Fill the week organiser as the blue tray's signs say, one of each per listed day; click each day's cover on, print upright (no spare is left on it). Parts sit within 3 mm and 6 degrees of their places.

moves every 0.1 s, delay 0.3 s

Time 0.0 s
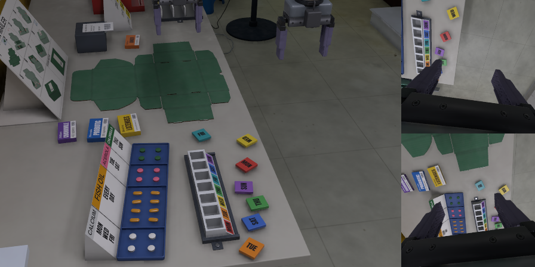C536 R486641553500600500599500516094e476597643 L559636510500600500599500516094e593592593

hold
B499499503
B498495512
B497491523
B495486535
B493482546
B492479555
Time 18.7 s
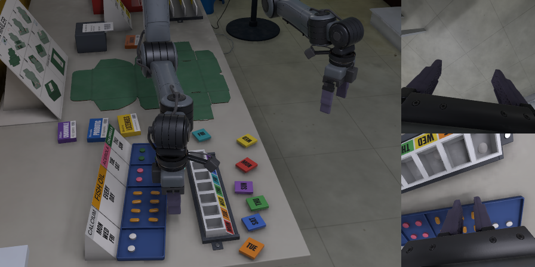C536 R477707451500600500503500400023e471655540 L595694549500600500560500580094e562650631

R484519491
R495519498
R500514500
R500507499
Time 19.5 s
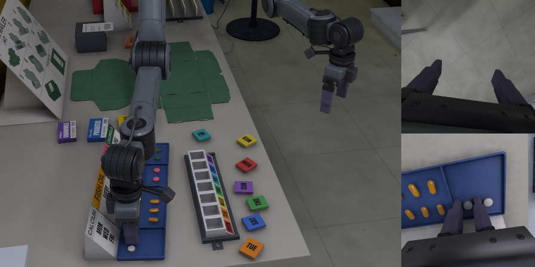C536 R462716441500600500503500400023e469650531 L595694548500600500560500580094e562650631

R500500500
hold
hold
R500498501
R501487503
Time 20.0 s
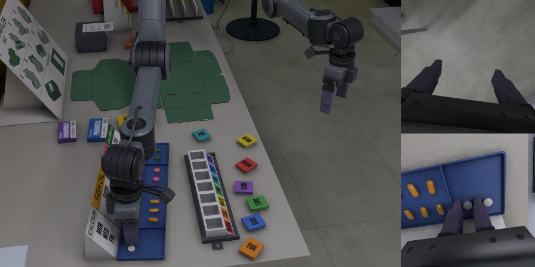C536 R462716441500600500503500400015e469650531 L595694548500600500560500580094e562650631

R504476508
R513478524
R522486542
R529495554
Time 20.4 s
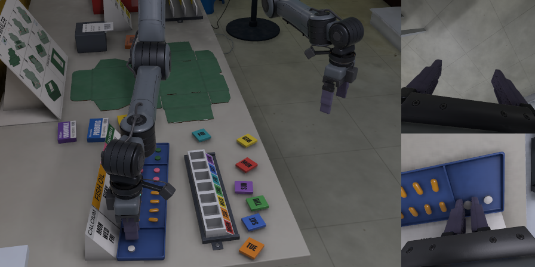C536 R463710443500600500503500400015e469652533 L595694548500600500560500580094e562650631

R533499557e500514553
R537500554e499510550
R541501551e496506544
R545502546
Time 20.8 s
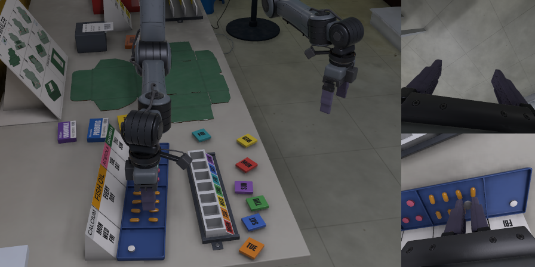C536 R475706464500600499503499400015e468659554 L595694549500600500560500580094e562649631

R546502539
R536505525
R523508513
R511506505
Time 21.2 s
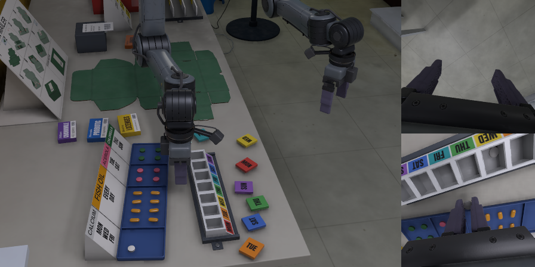C536 R496707486500600499503499400015e465660569 L595694549500600500560500580094e562649631

hold
hold
R500501500
R500501500500500500508
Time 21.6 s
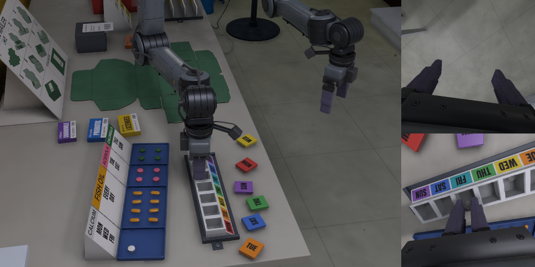C536 R500709488500600500503500400015e465660571 L595694548500600500560500580094e562649631

R500500500
hold
hold
hold
hold
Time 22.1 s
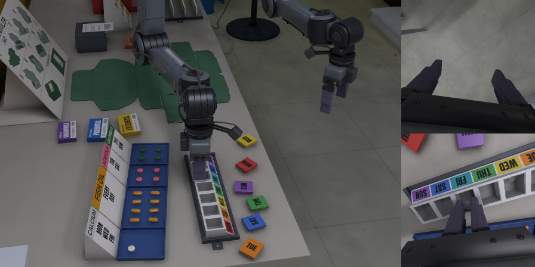C536 R500709488500600500503500400018e465660571 L595694548500600500560500580094e562649631

R498499500
R490496501
R480493502
R465494504
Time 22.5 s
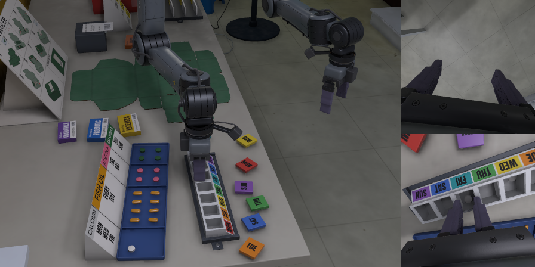C536 R500709488500600500503500400023e465660571 L595694548500600500560500580094e562649631

R452498506
R450504506
R456509505
R472514503
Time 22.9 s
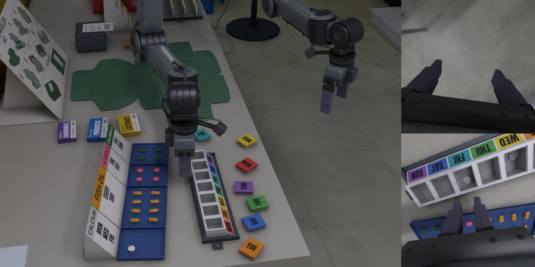C536 R485707489500600500503500400023e464660576 L595694548500600500560500580094e562649631

R488518501
R497516500
R500513500
R500507500
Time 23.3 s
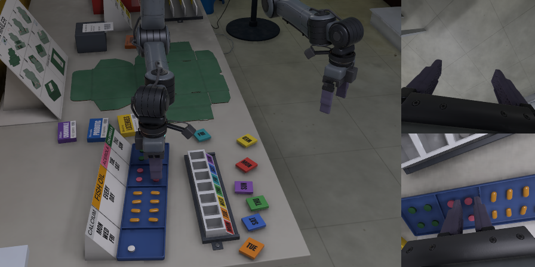C536 R472713491500600500503500400023e466660581 L595694548500600500560500580094e562649631

hold
hold
R500500500500500500490
hold
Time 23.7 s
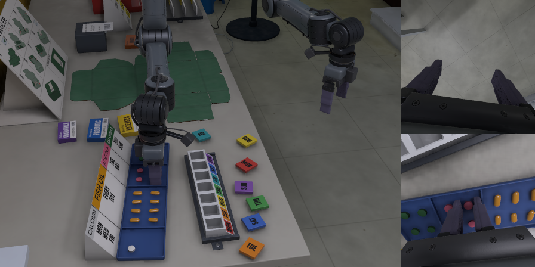C536 R472716491500600500503500400023e467660581 L595694548500600500560500580094e562649631

hold
hold
R501492498
R503479495
R510475483
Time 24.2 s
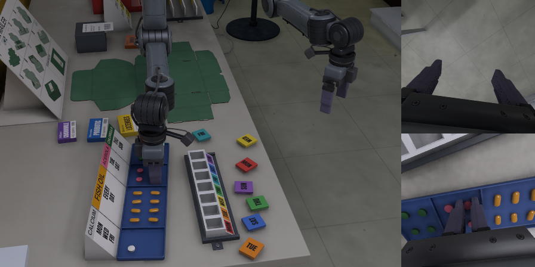C536 R472716491500600500503500400015e467660581 L595694548500600500560500580094e562649631

R523482466
R534489453
R540495448
R544499451
